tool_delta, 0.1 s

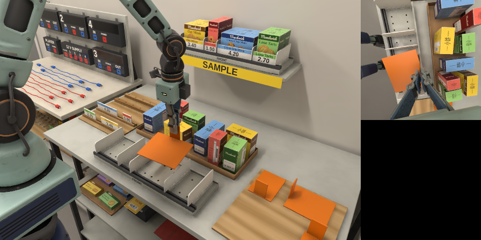R -22 479 735, 2 100 9, 50 -9 86, 3. Base. Camera 665, 0 52 85, 100 1 0

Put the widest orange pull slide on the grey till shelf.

R508502517499499509497 B500500500
